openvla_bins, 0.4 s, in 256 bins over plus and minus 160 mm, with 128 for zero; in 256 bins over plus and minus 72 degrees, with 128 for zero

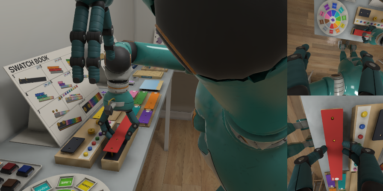R -76 119 703, -3 92 39, -98 -11 19, 37, tips 0 -29 145, 12 25 146, -12 25 146. L -74 -58 386, 0 93 36, 10 -36 93, 126, tips 0 75 145, 12 -74 147, -12 -74 147. Base. Camera 431, 0 -93 -36

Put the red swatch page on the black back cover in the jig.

127 131 129 128 129 126 44 128 129 128 128 127 128 128 126 128 128 128 128 128 128 128 255 128 128 128 128 128 128 128 128 128 128 128 128
